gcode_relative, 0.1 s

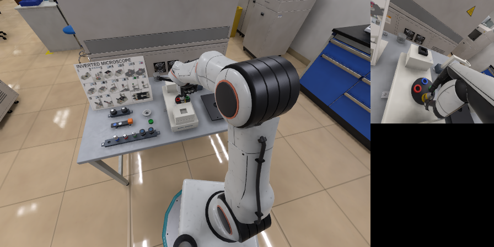R 661 226 836, -1 0 -100, 98 -18 -2, 12, tips 22 43 176, 23 87 177, 10 63 99, -14 59 88, -31 58 80. Base. Camera 15 164 1434, 59 5 -80, 9 -100 0

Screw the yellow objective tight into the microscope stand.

M100 (thumb) -6.6 1.7 -0.2
M100 (index) 5.4 -2.1 -0.2
